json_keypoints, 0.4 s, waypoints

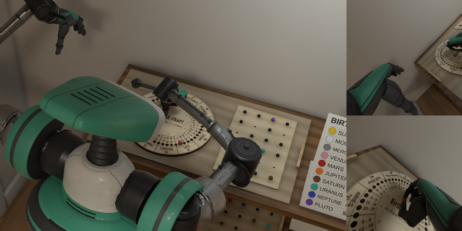R 556 103 47, -1 0 -100, 97 25 -1, 2, tips 18 34 106, 19 57 108, 7 44 66, -10 41 59, -21 41 54. L 431 397 286, 0 1 -100, -100 0 0, 96, tips 15 12 123, 21 -106 124, 4 -106 125, -13 -107 122, -28 -104 102. Base. Camera -614 -561 1414, 61 33 -72, 53 -85 5
{"right": {"points": [556.6, 102.3, 166.5, 545.4, 100.0, 46.6, 566.4, 105.4, 46.4], "thumb": [17.7, 33.7, 106.0], "index": [18.7, 57.3, 107.9], "middle": [6.8, 43.5, 66.5], "ring": [-10.2, 41.3, 59.2], "little": [-21.4, 40.8, 53.6]}, "left": {"points": [431.5, 396.3, 406.3, 373.5, 397.3, 286.3, 489.5, 397.2, 286.3], "thumb": [15.1, 12.0, 123.1], "index": [21.1, -105.7, 124.2], "middle": [4.0, -106.2, 125.3], "ring": [-12.5, -106.9, 121.6], "little": [-28.1, -104.4, 102.2]}, "base": [0.0, 0.0, 0.000]}

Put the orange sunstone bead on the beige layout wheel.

{"right": {"points": [549.6, 179.4, 162.0, 539.5, 177.7, 42.0, 559.4, 182.7, 42.0], "thumb": [17.4, 34.9, 105.0], "index": [19.2, 55.0, 105.7], "middle": [6.8, 43.5, 66.4], "ring": [-10.4, 41.4, 59.8], "little": [-20.8, 40.9, 53.4]}, "left": {"points": [431.2, 397.4, 406.5, 373.1, 397.5, 286.5, 489.1, 397.5, 286.5]}, "base": [0.1, -0.2, 0.000]}
